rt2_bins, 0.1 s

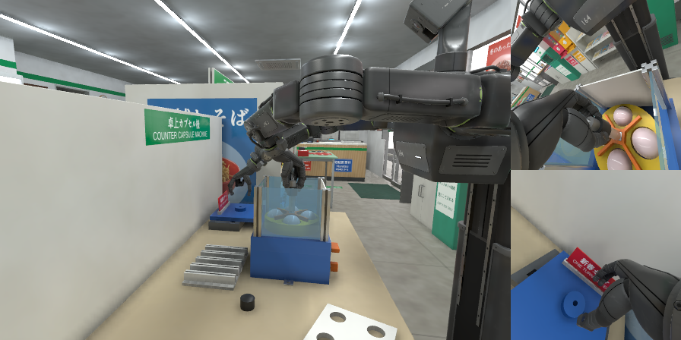R 645 -345 880, 1 0 -100, 100 0 1, 58, tips 13 4 105, 19 74 105, 5 75 105, -8 33 56, -18 33 50. L 423 0 982, -1 -2 -100, 75 66 -2, 22, tips 13 -22 104, 18 -56 105, 3 -56 105, -11 -51 102, -23 -53 92. Base. Camera 412 766 1142, 15 -98 -14, -99 -15 1

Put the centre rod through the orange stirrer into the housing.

0 128 128 128 128 128 128 70 128 128 128 128 128 128 128 128 128 128 128 128 128 128 128 128 128 128 128 128 128 235 128 128 128 128 128 128 128 128 128 128 128 128 128 128 128 128 128 128
